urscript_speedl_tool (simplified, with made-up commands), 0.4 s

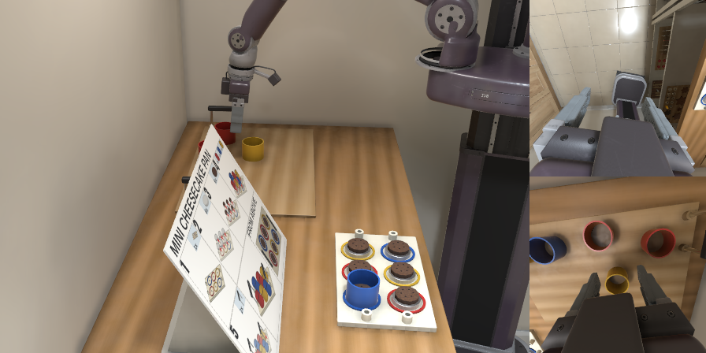R -71 630 1471, -10 99 -1, -1 1 100, 68. L 661 500 828, 0 100 0, -95 0 32, 94. Base. Camera 1594, 0 47 88, 100 0 0

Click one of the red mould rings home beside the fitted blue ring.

right: speedl(in_tool([0.073, 0.180, 0.036, -0.02, 0.02, 0.21]), a=5)
right: rq_move(71)
left: speedl(in_tool([-0.001, 0.000, 0.000, 0.00, 0.00, 0.00]), a=5)
left: rq_move(0)
set_base([0.000, 0.000, 0.000])
